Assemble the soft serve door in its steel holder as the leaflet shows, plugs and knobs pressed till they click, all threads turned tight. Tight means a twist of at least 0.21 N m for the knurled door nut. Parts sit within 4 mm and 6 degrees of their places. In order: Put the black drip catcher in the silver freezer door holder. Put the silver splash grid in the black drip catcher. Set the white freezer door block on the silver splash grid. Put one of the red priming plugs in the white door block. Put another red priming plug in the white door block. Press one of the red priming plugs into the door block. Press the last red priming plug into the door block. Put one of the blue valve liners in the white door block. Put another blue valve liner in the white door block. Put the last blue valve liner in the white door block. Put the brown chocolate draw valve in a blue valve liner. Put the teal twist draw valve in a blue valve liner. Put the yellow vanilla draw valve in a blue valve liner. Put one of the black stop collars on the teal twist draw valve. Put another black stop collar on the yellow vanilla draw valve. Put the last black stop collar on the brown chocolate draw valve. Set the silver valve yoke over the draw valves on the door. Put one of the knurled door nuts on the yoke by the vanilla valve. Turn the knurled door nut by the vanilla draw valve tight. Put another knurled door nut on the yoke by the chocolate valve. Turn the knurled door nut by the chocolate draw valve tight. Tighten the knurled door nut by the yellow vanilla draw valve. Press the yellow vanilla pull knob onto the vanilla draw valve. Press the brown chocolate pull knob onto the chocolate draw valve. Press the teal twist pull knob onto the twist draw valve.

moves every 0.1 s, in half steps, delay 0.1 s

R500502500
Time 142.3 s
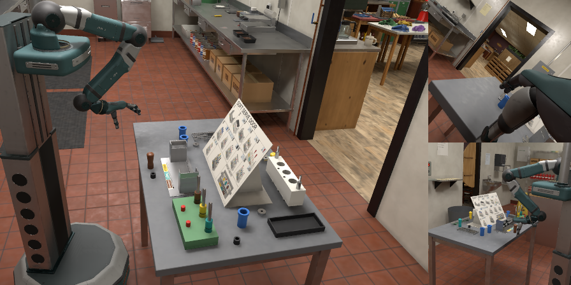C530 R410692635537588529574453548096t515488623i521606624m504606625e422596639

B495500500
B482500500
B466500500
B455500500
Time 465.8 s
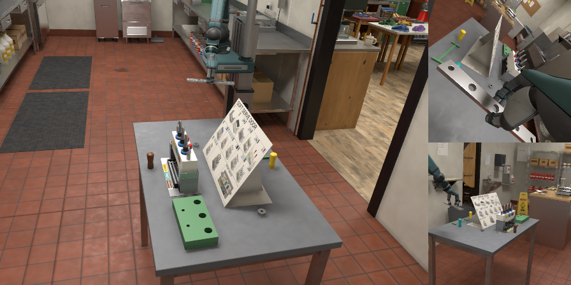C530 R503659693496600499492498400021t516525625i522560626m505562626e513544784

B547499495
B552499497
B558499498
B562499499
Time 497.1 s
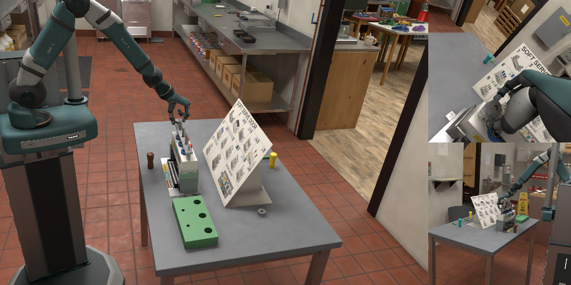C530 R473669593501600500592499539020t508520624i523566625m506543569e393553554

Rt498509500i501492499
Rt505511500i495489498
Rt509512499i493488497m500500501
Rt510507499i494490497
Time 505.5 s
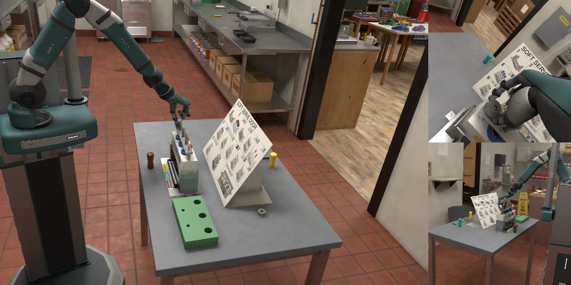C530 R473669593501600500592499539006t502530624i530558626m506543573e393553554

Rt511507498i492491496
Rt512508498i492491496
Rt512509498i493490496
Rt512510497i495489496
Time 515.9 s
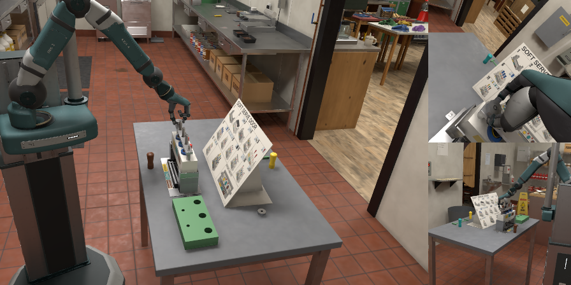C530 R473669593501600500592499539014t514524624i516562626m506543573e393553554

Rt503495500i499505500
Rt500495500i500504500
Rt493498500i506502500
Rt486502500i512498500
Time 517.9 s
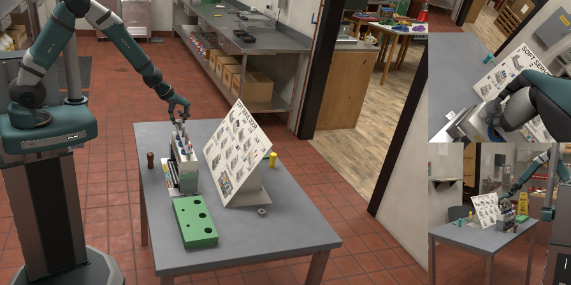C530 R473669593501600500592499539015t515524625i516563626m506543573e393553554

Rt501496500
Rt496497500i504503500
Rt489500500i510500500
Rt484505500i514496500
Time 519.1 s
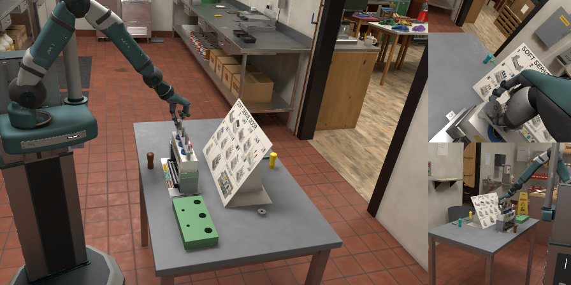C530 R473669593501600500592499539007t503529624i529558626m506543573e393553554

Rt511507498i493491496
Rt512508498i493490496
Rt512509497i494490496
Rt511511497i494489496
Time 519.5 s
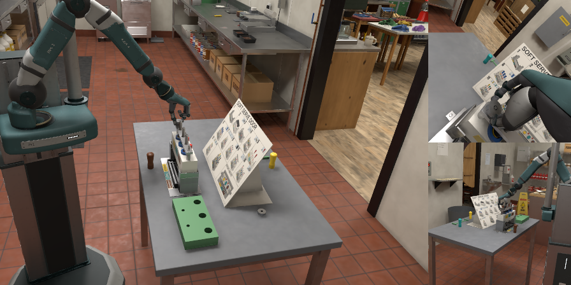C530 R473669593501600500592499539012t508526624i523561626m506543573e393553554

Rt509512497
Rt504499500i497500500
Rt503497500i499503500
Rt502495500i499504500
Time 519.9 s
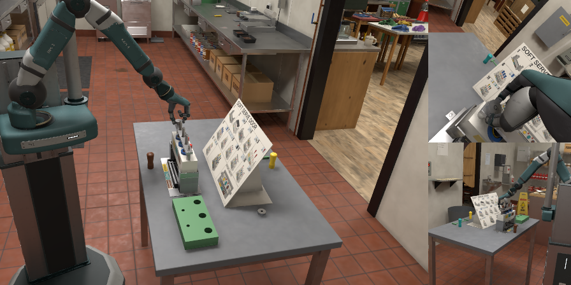C530 R473669593501600500592499539015t516523624i516563626m506543573e393553554

Rt498497500i501503500
Rt491499500i507501500
Rt485503500i513497500
Rt485507500i515494500
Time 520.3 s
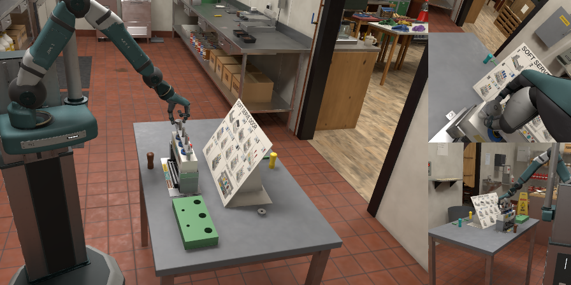C530 R473669593501600500592499539021t514519624i518567626m506543573e393553554

Rt490508500i509493499
Rt499510499i501491498
Rt507512499i495488497
Rt509512499i493487497
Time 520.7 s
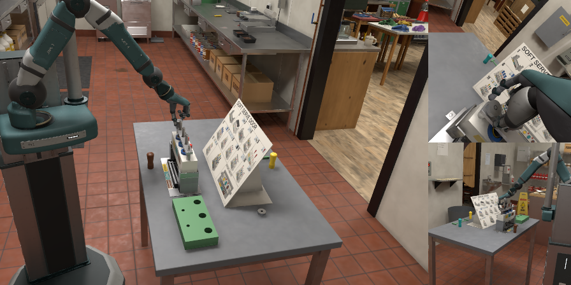C530 R473669593501600500592499539009t500528624i531559625m506543573e393553554

Rt509506500i493490497
Rt510506500
Rt511506499i493491496
Rt511507498i493491496
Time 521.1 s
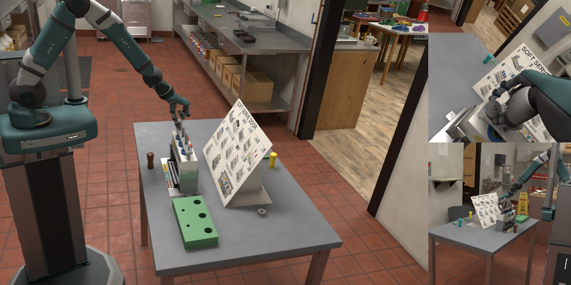C530 R473669593501600500592499539007t503529625i529558626m506543573e393553554

Rt512508498i493491496
Rt512509498i493490496
Rt511510497i494489496
Rt510511497i496488496
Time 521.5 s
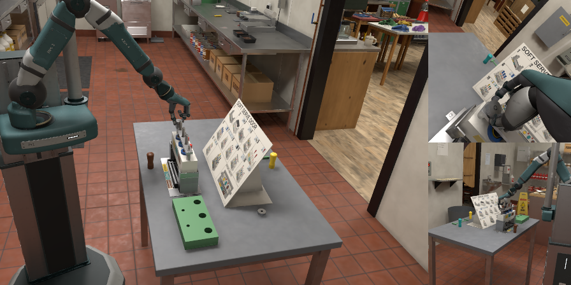C530 R473669593501600500592499539013t510525625i522562626m506543573e393553554

Ri498488496
Rt503498500i498501500
Rt502495500i499504500
R500502500t500495500i499504500
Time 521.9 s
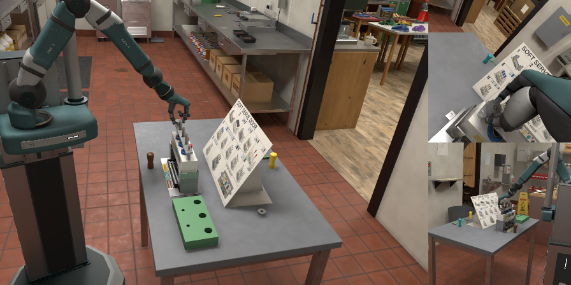C530 R473669593501600500592499539015t516523625i516563626m506543573e393553554

Rt495497500i505502500
Rt487501500i511499500
Rt484506500i515495500
Rt488508499i512493499
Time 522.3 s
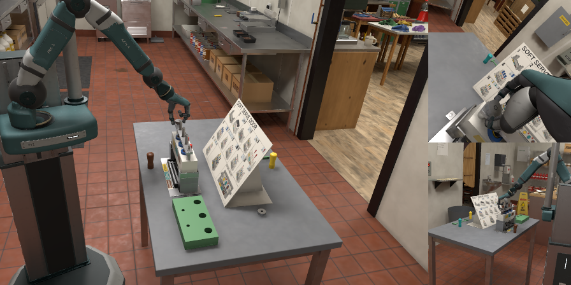C530 R473669593501600500592499539021t511519625i521566626m506543573e393553554

Rt496509500i504492499
Rt504511500i497490498
Rt508512499i493488497
Rt510507499
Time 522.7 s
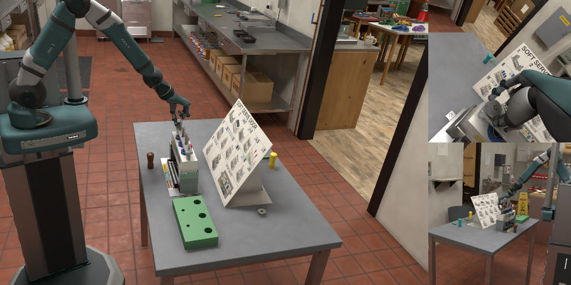C530 R473669593501600500592499539007t501529625i531558625m506543573e393553554

Ri494490497
Rt510506499i493491496
Rt511507499i493491496
Rt511507498i492491495
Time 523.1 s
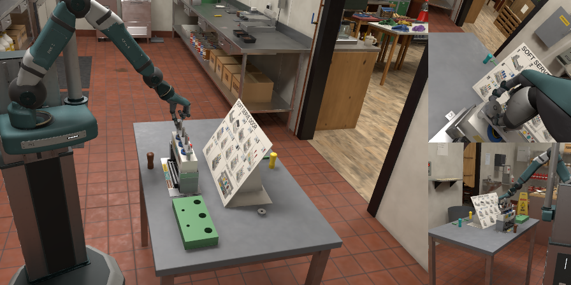C530 R474669593501600500592499539008t503529624i528558626m506543573e393553554

Rt512508498i493491496
Rt512509497i493490496
Rt511511497
Rt510512497
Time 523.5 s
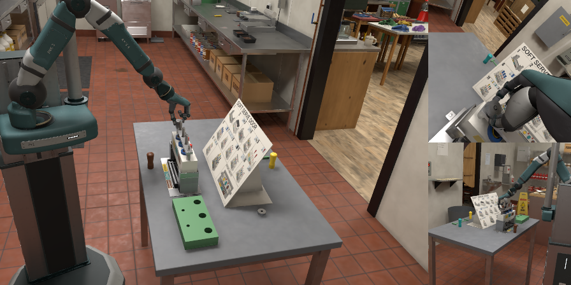C530 R473669593501600500592499539013t510525624i519562626m506543573e393553554

Rt505499500i498501500
Rt503496500i498503500
Rt502495500i498504500
Rt497497500i502503500
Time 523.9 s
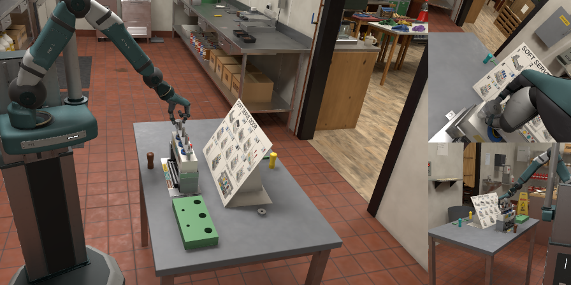C530 R473669593501600500592499539017t516522624i515564626m506543573e393553554

Rt490500500i509500500
Rt485504500i515496500
Rt485507500i514493500
Rt492508500i507493499
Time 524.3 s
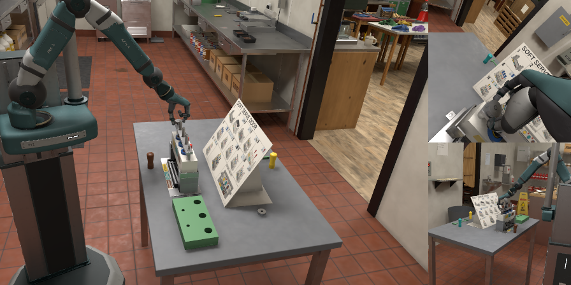C530 R473669593501600500592499539019t507520624i524565626m506543573e393553554

Rt501510499i499491498
Rt508512499i494488497
Rt509511499i493488497
Rt509507500i494491497
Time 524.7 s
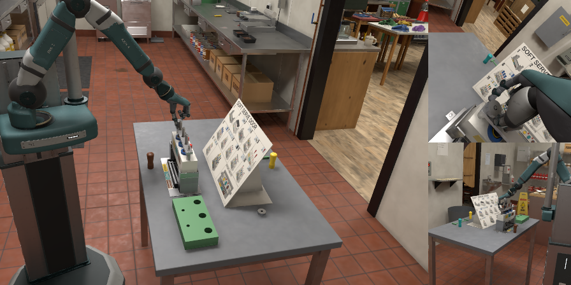C530 R473669593501600500592499539006t501530624i530557625m506543573e393553554

Rt510506500i494491497
Rt510506499i493491496
Rt512507498i493491496
Rt512508498i493491496
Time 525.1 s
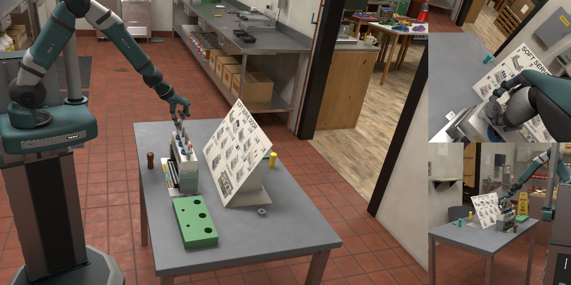C530 R473669593501600500592499539008t504528625i527559626m506543573e393553554

Rt512509497i493490496
Rt511511497i494489496
Rt510512497
R498502500i499489496
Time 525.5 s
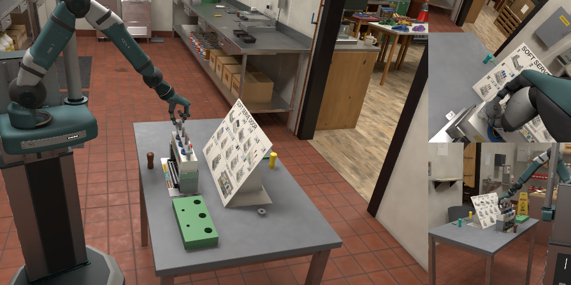C530 R473669593501600500592499539014t512524624i518562626m506543573e393553554

Rt503498500i498503500
Rt503495500i499505500
Rt500495500i500504500
Rt494498500i507502500
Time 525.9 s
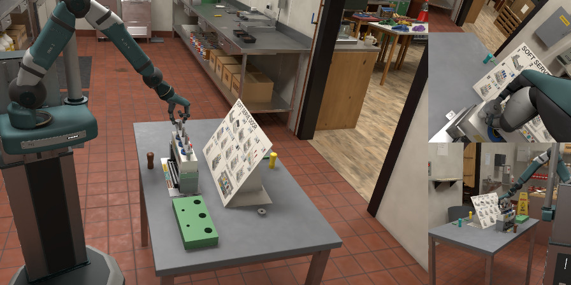C530 R473669593501600500592499539018t516522624i515565626m506543573e393553554

Rt487502500i513498500
Rt484506500i515494500
Rt489508500i510493500
Rt497509500i502491499
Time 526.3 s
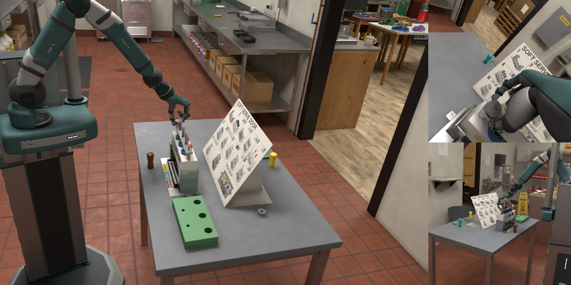C530 R473669593501600500592499539018t504521625i528564626m506543573e393553554

Rt505512499i495489497
Rt509512498i493488496
Rt509507499i494490497
Rt509506500i494491497
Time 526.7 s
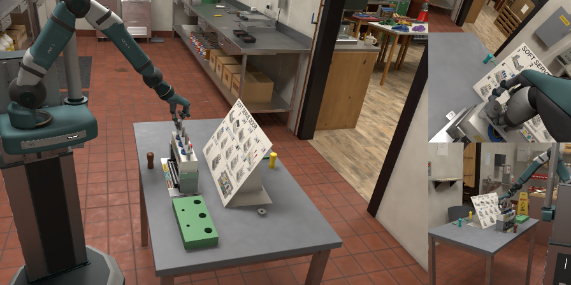C530 R473669593501600500592499539005t502530624i530558625m506543573e393553554

Rt510506499i493491496
Rt511507499i493491496
Rt511508498i493491496
Rt511509498i493490496
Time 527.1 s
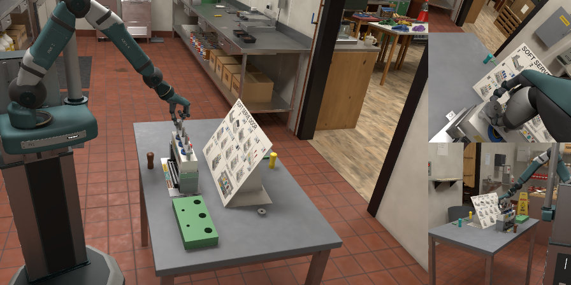C530 R473669593501600500592499539010t505527625i526560626m506543573e393553554

Rt512510497i494489496
Ri495489496
Rt509512497
Rt503499500i498501500
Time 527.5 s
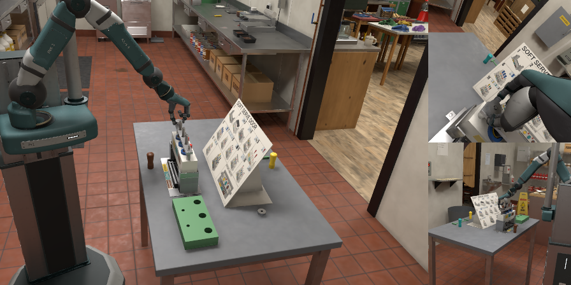C530 R473669593501600500592499539014t514524625i517562626m506543573e393553554

Rt502496500i500504500
Rt501496500i500504500
Rt496497500i504503500
Rt489500500i510500500
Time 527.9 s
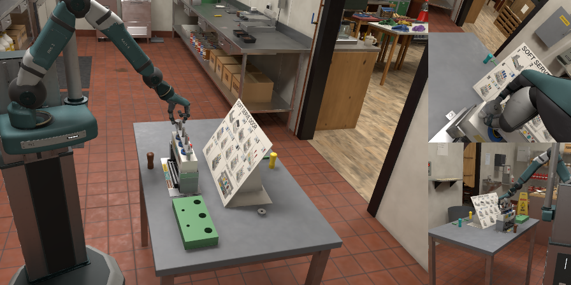C530 R473669593501600500592499539019t517521625i515566626m506543573e393553554

Rt484505500i514496500
Rt485507500i513493500
Rt494508499i506492499
Rt503511499i498490498
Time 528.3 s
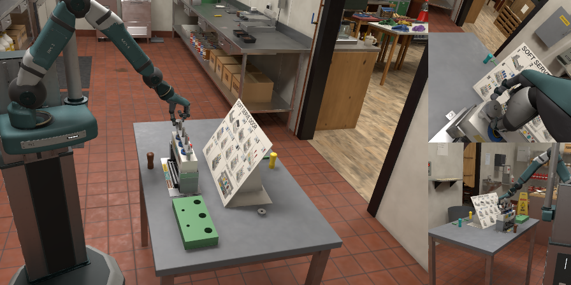C530 R473669593501600500592499539015t501523625i530563626m506543573e393553554

Rt508513499i493488497
Rt510508500
Ri494490497
Rt510506499i494491496
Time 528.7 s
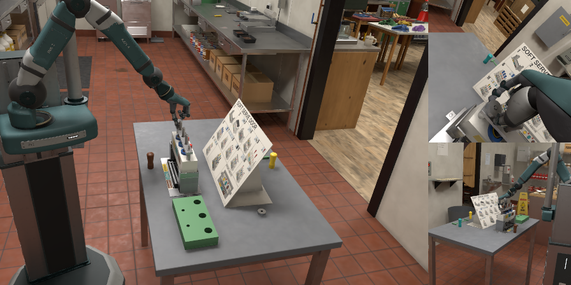C530 R473669593501600500592499539006t502530625i530558626m506543573e393553554

Rt510507498i493491496
Rt511507498i492491496
Rt511508498i492491496
Rt511510497i493490496
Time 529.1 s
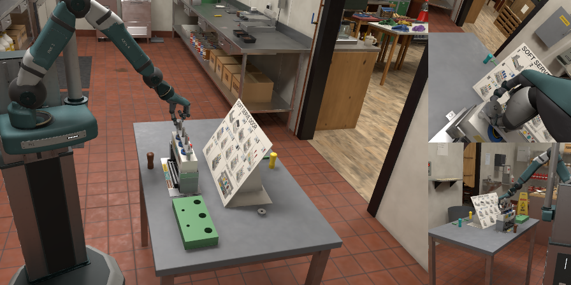C530 R473669593501600500592499539011t506527624i525560626m506543573e393553554

Rt510511497i495489496
Rt509512497
Rt504499500i498500500
Rt502497500i498503500
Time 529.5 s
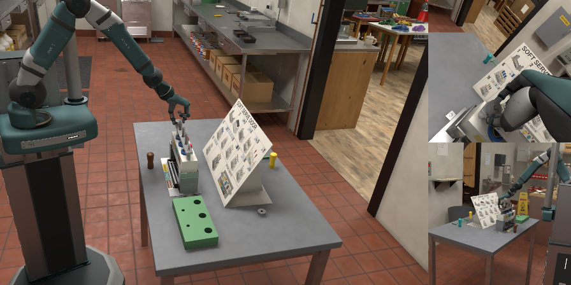C530 R473669593501600500592499539014t515524625i516562626m506543573e393553554

Rt502495500i499504500
Rt498497500i501503500
Rt492499500i508501500
Rt485503500i513497500
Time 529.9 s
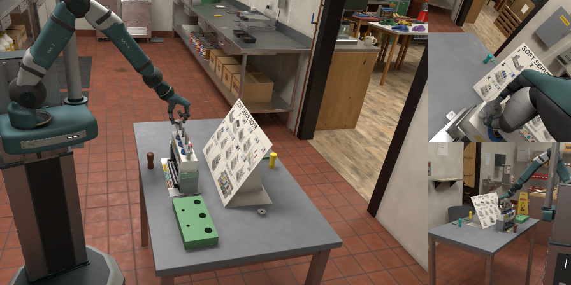C530 R473669593501600500592499539020t517520625i515566626m506543573e393553554

Rt484506500i514494500
Rt490508499i509493499
Rt499510499i501491498
Rt507512499i495488497
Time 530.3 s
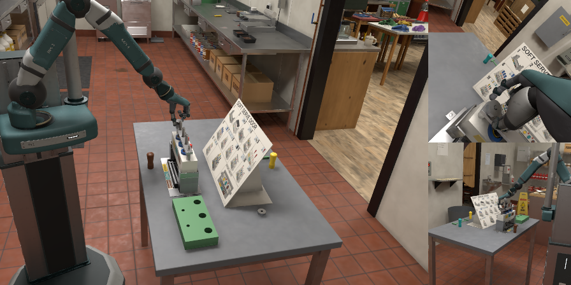C530 R473669593501600500592499539013t499524625i531561626m506543573e393553554

Rt509512499i493487497
Rt510507500i494490497
Ri494491497
Rt511506499i493491496
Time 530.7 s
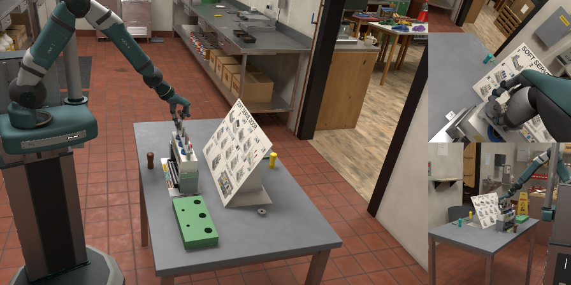C530 R473669593501600500592499539006t502530624i530558626m506543573e393553554

Rt511506499i492491496
Rt512507498i492491496
Rt512509498i493490496
Rt512510497i494489496
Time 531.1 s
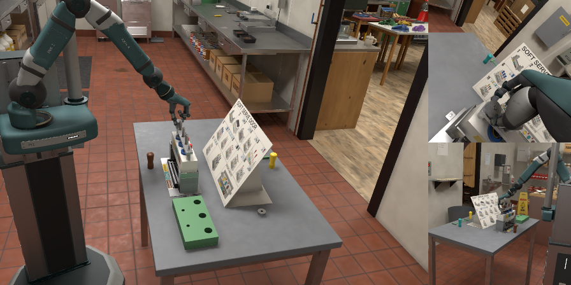C530 R473669593501600500592499539011t506526625i523561626m506543573e393553554

Rt511511497
hold
Rt504498500i499501500
Rt503495500i499504500
